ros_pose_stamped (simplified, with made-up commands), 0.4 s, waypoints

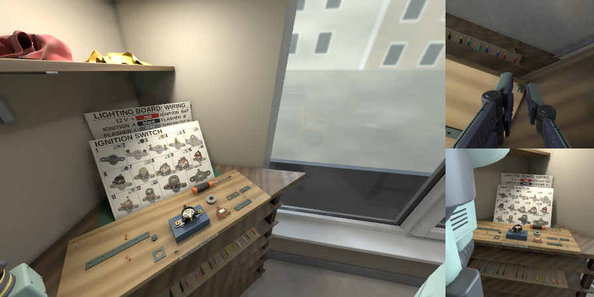R 465 203 62, 0 0 -100, -44 90 0, 15. Base. Camera 236 -44 485, 77 -43 -47, -48 -87 0
pose: {position: {x: 0.4649, y: 0.2034, z: 0.0616}, orientation: {x: -0.226, y: 0.974, z: -0.002, w: 0.001}}
gripper: {position: 0.0150}
base: {forward: 0.0000, left: 0.0000, turn_left: 0.000}

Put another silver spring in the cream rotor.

pose: {position: {x: 0.4674, y: 0.2036, z: 0.0584}, orientation: {x: -0.225, y: 0.974, z: 0.003, w: 0.001}}
base: {forward: -0.0001, left: 0.0001, turn_left: 0.000}
